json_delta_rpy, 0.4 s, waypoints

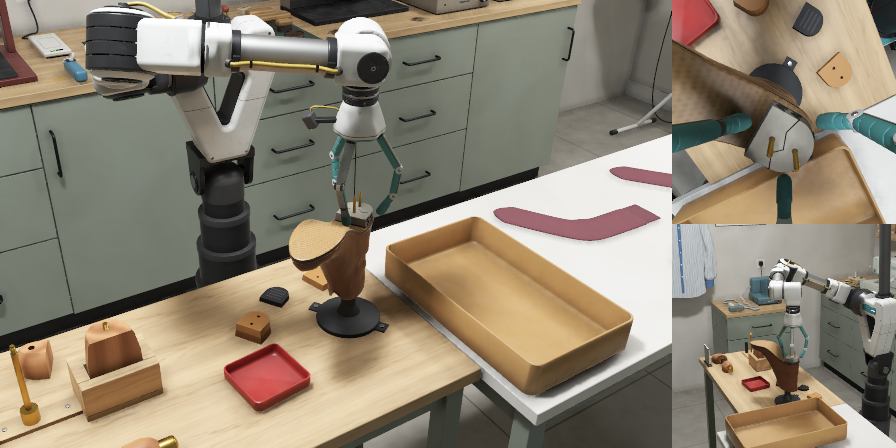R 490 64 221, 0 0 -100, -57 82 0, 68, tips 0 -41 199, 35 20 199, -35 20 199. Camera 1449 -531 862, -74 43 -51, 49 87 1

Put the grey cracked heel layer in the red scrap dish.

{"arm": {"position": {"x": 0.1, "y": -0.1, "z": 0.0}, "grip": 0.32, "thumb": {"thumb_x": 0.0, "thumb_y": 7.0, "thumb_z": 0.0}, "index": {"index_x": -6.6, "index_y": -3.4, "index_z": 0.0}, "middle": {"middle_x": 6.6, "middle_y": -4.0, "middle_z": 0.1}}}
